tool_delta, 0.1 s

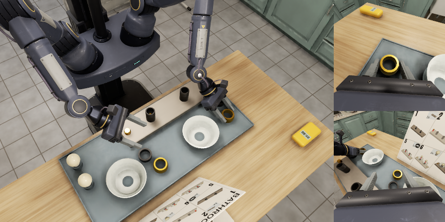R -79 829 403, 81 57 -13, -16 0 -99, 73. L 261 975 570, 62 66 -44, -58 0 -82, 56. Base. Camera 1006, 1 86 51, 100 -1 0

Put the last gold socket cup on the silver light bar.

R498504509501495499500 L504500493500500500494 B500500500
